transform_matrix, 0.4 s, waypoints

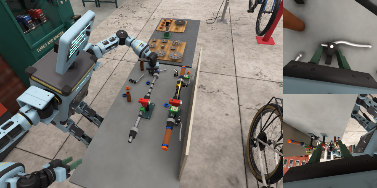R 357 -432 229, 17 78 -60, -97 1 -25, 52. L 475 545 14, -6 25 -97, 97 25 0, 46. Base. Camera 798 -620 987, -25 65 -72, 95 30 -6
right matrix: 0.188 -0.968 0.167 0.357 -0.622 0.014 0.783 -0.432 -0.761 -0.251 -0.599 0.229; gripper: 0.052
left matrix: -0.238 0.969 -0.061 0.475 0.937 0.245 0.250 0.545 0.257 0.003 -0.966 0.014; gripper: 0.046
base: 0.000 0.000 0.000

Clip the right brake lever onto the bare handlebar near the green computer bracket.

left matrix: -0.238 0.969 -0.060 0.475 0.937 0.245 0.249 0.545 0.257 0.003 -0.967 0.014; gripper: 0.000
